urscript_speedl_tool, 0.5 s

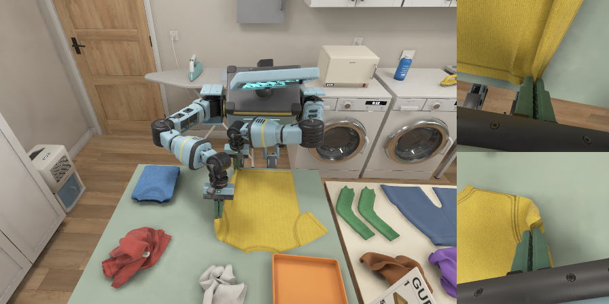R -47 803 625, -2 92 -38, -100 0 6, 3. L 28 835 934, 0 100 -1, -100 0 7, 3. Base. Camera 869, -1 62 78, 100 1 0

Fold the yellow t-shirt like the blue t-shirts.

speedl(in_tool([0.015, -0.094, -0.040, -0.24, 0.00, -0.10]), a=5) # right
rq_move(254) # right
speedl(in_tool([-0.002, -0.032, -0.020, -0.29, 0.00, 0.00]), a=5) # left
rq_move(251) # left
set_base([0.000, 0.000, 0.000])
